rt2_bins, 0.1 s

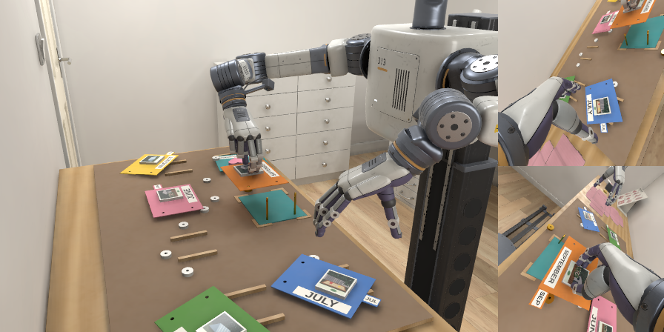R 482 -57 111, 0 1 -100, 0 100 1, 39, tips 15 21 124, 23 73 125, 7 76 125, -11 43 57, -22 41 52. L 440 349 147, 0 0 -100, -83 56 0, 96, tips 15 12 123, 21 -106 124, 4 -106 125, -13 -107 122, -28 -104 102. Base. Camera 815 876 518, -31 -87 -39, -94 34 -2

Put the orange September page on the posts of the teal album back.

0 121 134 127 129 128 127 192 128 128 128 128 128 128 128 128 128 128 128 128 128 128 128 128 128 128 128 128 128 0 128 128 128 128 128 128 128 128 128 128 128 128 128 128 128 128 128 128
